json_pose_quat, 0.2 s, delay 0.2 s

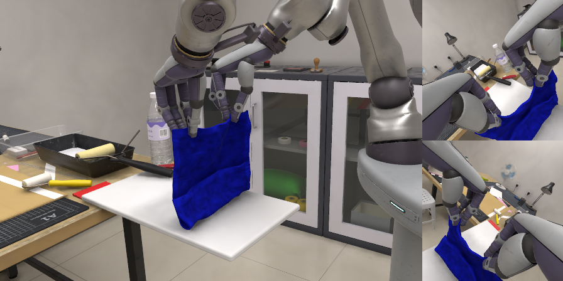R 502 83 1009, 13 8 -99, 93 -37 9, 0, tips 17 40 138, 23 55 138, 5 55 138, -12 53 134. L 580 160 1005, -5 -13 -99, -52 85 -9, 0, tips 16 -44 138, 23 -57 139, 5 -56 138, -12 -53 134. Camera 571 850 1173, -4 -96 -27, -100 5 -5
{"right": {"position": [0.502, 0.083, 1.009], "rotation": [0.005, 0.823, 0.563, 0.075], "gripper": 0.000, "thumb": [0.017, 0.040, 0.138], "index": [0.023, 0.055, 0.138], "middle": [0.005, 0.055, 0.138], "ring": [-0.012, 0.053, 0.134]}, "left": {"position": [0.580, 0.160, 1.005], "rotation": [0.042, 0.268, -0.961, 0.057], "gripper": 0.000, "thumb": [0.016, -0.044, 0.138], "index": [0.023, -0.057, 0.139], "middle": [0.005, -0.056, 0.138], "ring": [-0.012, -0.053, 0.134]}}

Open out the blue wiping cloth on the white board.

{"right": {"position": [0.456, 0.124, 1.074], "rotation": [0.024, 0.823, 0.561, 0.086], "thumb": [0.019, 0.063, 0.129], "index": [0.022, 0.041, 0.132], "middle": [0.005, 0.048, 0.135]}, "left": {"position": [0.536, 0.201, 1.071], "rotation": [0.039, 0.261, -0.961, 0.084], "thumb": [0.019, -0.067, 0.129], "index": [0.022, -0.043, 0.133], "middle": [0.005, -0.051, 0.135], "ring": [-0.011, -0.052, 0.134]}}
